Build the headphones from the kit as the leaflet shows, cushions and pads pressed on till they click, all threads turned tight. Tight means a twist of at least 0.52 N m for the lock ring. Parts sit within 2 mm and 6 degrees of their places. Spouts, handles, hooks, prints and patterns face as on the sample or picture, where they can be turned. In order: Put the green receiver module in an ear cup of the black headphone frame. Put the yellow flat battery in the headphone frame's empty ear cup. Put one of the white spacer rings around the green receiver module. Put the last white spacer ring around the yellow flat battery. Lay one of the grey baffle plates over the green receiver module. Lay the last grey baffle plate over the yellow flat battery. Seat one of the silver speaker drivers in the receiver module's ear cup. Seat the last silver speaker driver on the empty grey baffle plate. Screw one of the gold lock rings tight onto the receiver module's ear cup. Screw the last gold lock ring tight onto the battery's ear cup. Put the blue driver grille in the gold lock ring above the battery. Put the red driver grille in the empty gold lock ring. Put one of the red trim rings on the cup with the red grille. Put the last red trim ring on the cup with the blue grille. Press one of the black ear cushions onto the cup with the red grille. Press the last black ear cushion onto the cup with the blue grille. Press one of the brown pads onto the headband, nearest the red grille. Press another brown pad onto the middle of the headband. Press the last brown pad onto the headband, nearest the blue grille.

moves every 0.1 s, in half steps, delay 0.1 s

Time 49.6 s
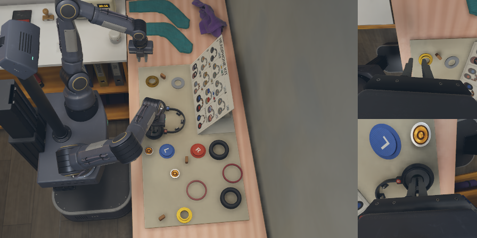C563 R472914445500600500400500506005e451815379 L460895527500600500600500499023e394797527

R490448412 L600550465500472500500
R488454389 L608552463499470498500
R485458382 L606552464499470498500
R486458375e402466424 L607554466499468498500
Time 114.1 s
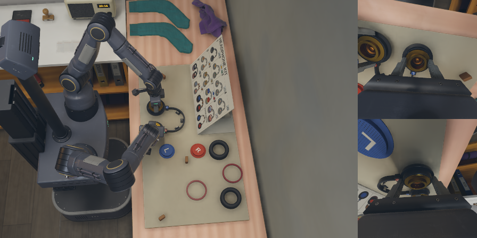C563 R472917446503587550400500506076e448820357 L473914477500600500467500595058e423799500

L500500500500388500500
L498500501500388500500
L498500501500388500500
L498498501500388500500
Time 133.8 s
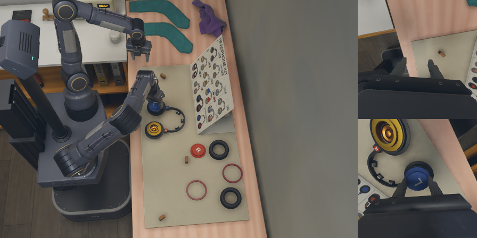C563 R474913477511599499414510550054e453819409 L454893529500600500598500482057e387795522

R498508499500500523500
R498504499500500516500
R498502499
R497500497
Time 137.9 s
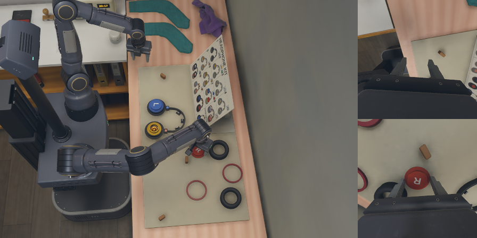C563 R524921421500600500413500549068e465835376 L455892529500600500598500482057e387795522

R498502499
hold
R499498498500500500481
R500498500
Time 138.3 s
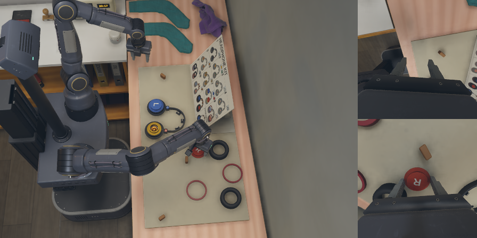C563 R524921421500600500413500549068e465835376 L454892529500600500598500482057e387795522

hold
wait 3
R498498499500500500493
R498498499500500500504
hold
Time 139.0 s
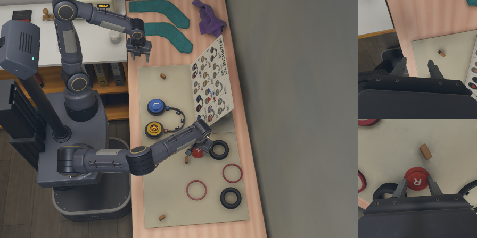C563 R524921421500600500413500549054e465835376 L454892529500600500598500482057e387795522

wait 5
R485488506499506498500
R468476513501514496500
R441468525500526494500
R417464536500536494500
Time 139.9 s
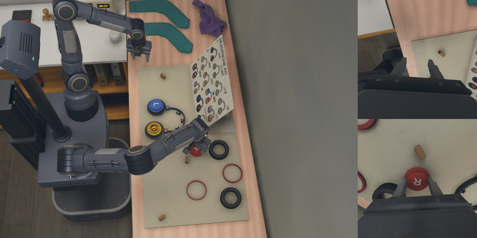C563 R519918423502600500417502555054e461829375 L455892529500600500598500482057e387795522

R402460544502542491500
R398458545504544491500e449432510
R395458546504546493500e446438513
R395460546504546493500e443442520
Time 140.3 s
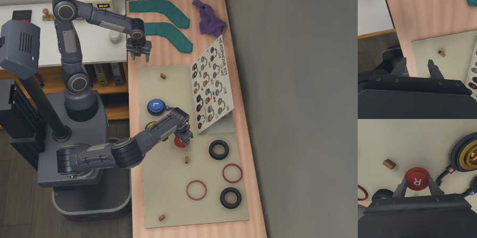C563 R499910432509600500438506578054e450813378 L454892529500600500598500482057e387795522

R397460546506546492500e442444523
R400462545506544492500e442450525
R413478539506538492500e455464525
R433498529505530495500
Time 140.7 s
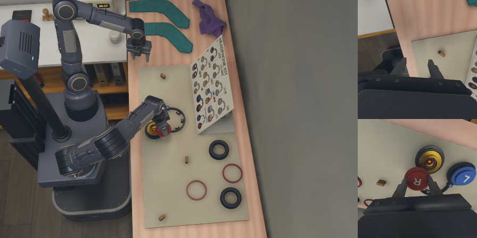C563 R478903442515599500466506594054e438803383 L454893529500600500598500482057e387795522

R459520518503518497500
R481536505502508499500
R494528500
R498510499
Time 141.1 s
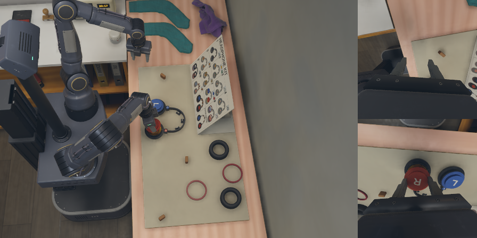C563 R471908446517598500478504597054e438803387 L455893529500600500598500482057e387795522

hold
hold
R499508498499502502500
R499518498
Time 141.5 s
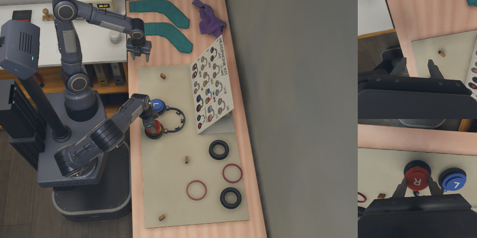C563 R471908446517599499478504597054e439803388 L454892529500600500598500482057e387795522

R500518500499502502500
R500512500
R504506499
R508502498
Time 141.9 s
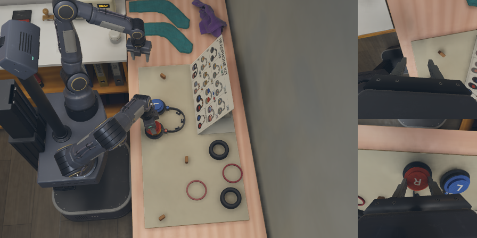C563 R471912446516599499479505598054e441805389 L454893529500600500598500482057e387795522

R508502498502500508500
R501506498502500516500
R499508498502500522500
R498508499500500523500
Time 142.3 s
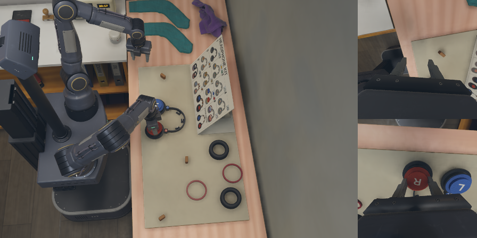C563 R472913446506600500478501598054e445808388 L454893529500600500598500482057e387795522

R496506499500500516500
R496504499
hold
hold
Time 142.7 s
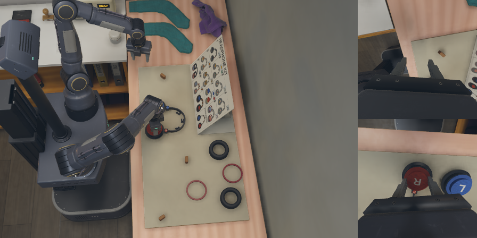C563 R472914446499600500478500598054e447810387 L454893529500600500598500482057e387795522

hold
R498502499500500500510
hold
hold
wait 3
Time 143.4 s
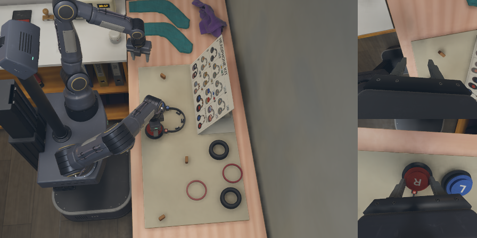C563 R472914446499600500478500598064e447810387 L454893529500600500598500482057e387795522

R498488499
R499468496
R506456486
R520462467
R538478444500500500540
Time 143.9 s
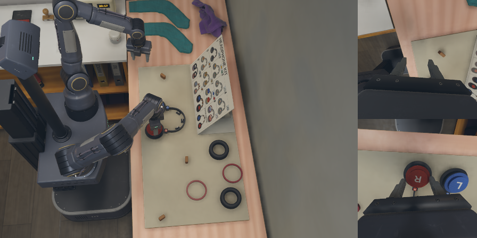C563 R473908444499600500478500598064e444807383 L454892529500600500598500482057e387795522

R552498421500500500540
R563510405500500500540e503512445
R565512401499500498540e506516446
R565512401499500498540
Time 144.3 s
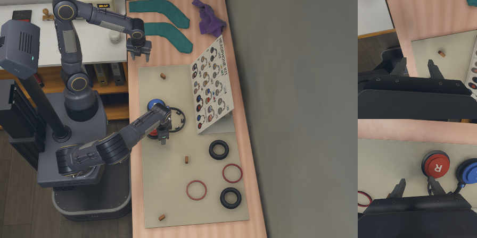C563 R485908427498600500478499598068e444809372 L455892529500600500598500482057e387795522

R567512398499500498532
R567512400
R567512400
R564512403
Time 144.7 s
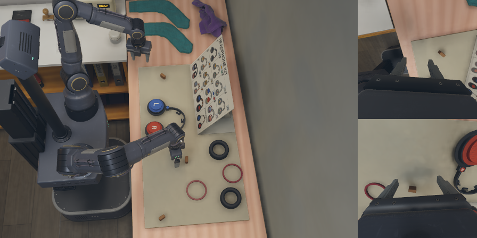C563 R499910406499600500478500598108e445813364 L454892529500600500598500482057e387795522

R565514401
R565512401499502498500
R566512402e520542469
R555510416e520540474
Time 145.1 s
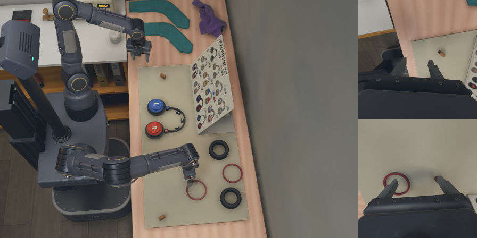C563 R513913385499600500479500598108e449821357 L455892529500600500598500482057e387795522

R539508439e516530483
R525502464
R510500485
hold
